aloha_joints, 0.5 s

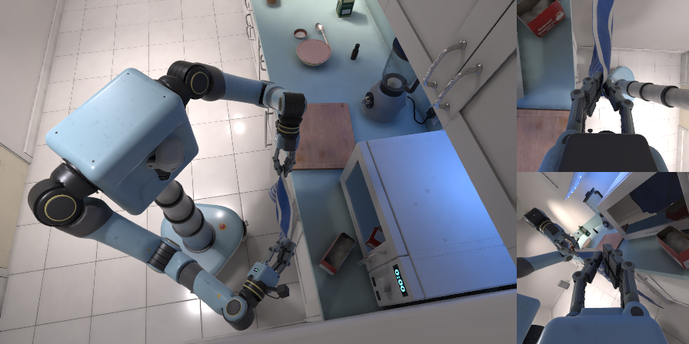R joints 31 -9 84 -104 92 -22, 520 53 266, -1 100 -9, 74 -6 -67, 2. L joints 20 45 133 81 -104 2, 375 237 253, 22 -48 -85, -74 -65 18, 2. Torso joints 562. Camera 592 -163 1147, -28 36 -89, 81 59 -2
[0.344, 0.788, 2.318, 1.415, -1.812, 0.043, 0.02, 0.547, -0.164, 1.473, -1.812, 1.598, -0.392, 0.02, 0.562]

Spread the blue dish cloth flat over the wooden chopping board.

[-0.026, 0.828, 2.245, 1.232, -1.554, -0.252, 0.00, 0.558, -0.177, 1.076, -1.840, 1.631, -0.465, 0.01, 0.562]
